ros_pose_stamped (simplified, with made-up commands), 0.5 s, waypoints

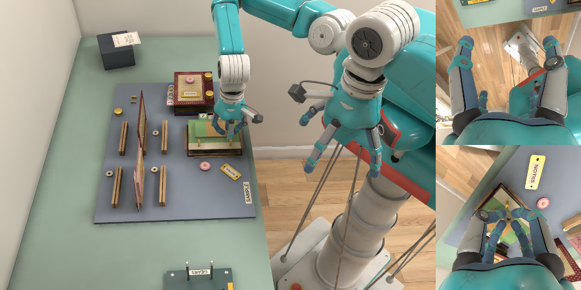R 267 -378 94, 1 0 -100, 79 -61 1, 16, tips 0 -14 123, 15 0 123, 0 15 123, -14 0 123. L 351 -37 397, 0 0 -100, 0 -100 0, 126, tips 0 73 123, 73 0 123, 0 -73 123, -73 0 123. Base. Camera 799 144 883, -45 -48 -75, -75 66 3
right_pose: {position: {x: 0.2667, y: -0.3777, z: 0.0939}, orientation: {x: 0.898, y: 0.440, z: 0.002, w: 0.003}}
right_gripper: {position: 0.0159}
right_thumb: {thumb_x: 0.0000, thumb_y: -0.0141, thumb_z: 0.1231}
right_index: {index_x: 0.0152, index_y: 0.0000, index_z: 0.1229}
right_middle: {middle_x: 0.0000, middle_y: 0.0151, middle_z: 0.1230}
right_ring: {ring_x: -0.0141, ring_y: 0.0000, ring_z: 0.1229}
left_pose: {position: {x: 0.3514, y: -0.0371, z: 0.3971}, orientation: {x: 1.000, y: 0.000, z: -0.001, w: 0.000}}
left_gripper: {position: 0.1261}
left_thumb: {thumb_x: 0.0000, thumb_y: 0.0727, thumb_z: 0.1231}
left_index: {index_x: 0.0728, index_y: 0.0000, index_z: 0.1231}
left_middle: {middle_x: 0.0000, middle_y: -0.0728, middle_z: 0.1231}
left_ring: {ring_x: -0.0728, ring_y: 0.0000, ring_z: 0.1231}
base: {forward: 0.0000, left: 0.0000, turn_left: 0.000}

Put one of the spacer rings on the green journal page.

right_pose: {position: {x: 0.2681, y: -0.3769, z: 0.0939}, orientation: {x: 0.898, y: 0.440, z: 0.001, w: 0.003}}
right_gripper: {position: 0.0134}
right_thumb: {thumb_x: 0.0000, thumb_y: -0.0131, thumb_z: 0.1222}
right_index: {index_x: 0.0142, index_y: 0.0000, index_z: 0.1222}
right_middle: {middle_x: 0.0000, middle_y: 0.0141, middle_z: 0.1229}
right_ring: {ring_x: -0.0132, ring_y: 0.0000, ring_z: 0.1223}
left_pose: {position: {x: 0.3521, y: -0.0357, z: 0.3964}, orientation: {x: 1.000, y: 0.000, z: -0.001, w: 0.000}}
base: {forward: 0.0004, left: 0.0005, turn_left: -0.009}
